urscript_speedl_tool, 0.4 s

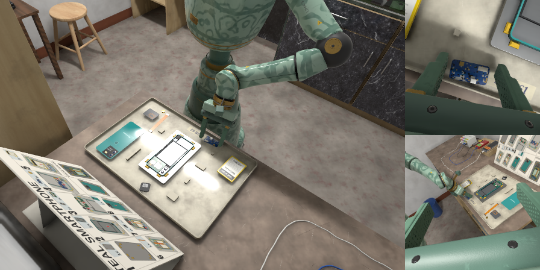R -260 312 959, 45 30 -84, -89 10 -44, 110. L 75 720 590, -21 90 -39, -88 0 48, 62. Camera 748, 5 77 64, 100 -6 0

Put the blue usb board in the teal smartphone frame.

speedl(in_tool([0.000, 0.000, 0.000, 0.00, 0.00, 0.00]), a=5) # right
rq_move(0) # right
speedl(in_tool([-0.010, -0.001, 0.021, 0.00, 0.00, 0.00]), a=5) # left
rq_move(111) # left
